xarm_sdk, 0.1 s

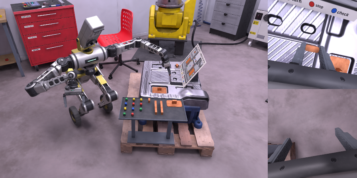R 388 -283 613, 39 -23 -89, -50 -87 0, 110. L 363 653 551, 24 28 -93, 77 -64 0, 33. Base. Camera 1522 -571 1505, -67 47 -57, 58 82 -1
right.set_servo_cartesian([388.1, -282.6, 613.3, 179.9, -26.8, -29.9])
right.set_gripper_position(850)
left.set_servo_cartesian([363.0, 652.5, 551.4, 179.9, -21.8, 50.1])
left.set_gripper_position(258)
base.move(0.0, 0.0, 0.0)

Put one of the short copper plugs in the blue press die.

left.set_servo_cartesian([338.6, 697.9, 551.4, 180.0, -22.0, 50.1])
left.set_gripper_position(0)
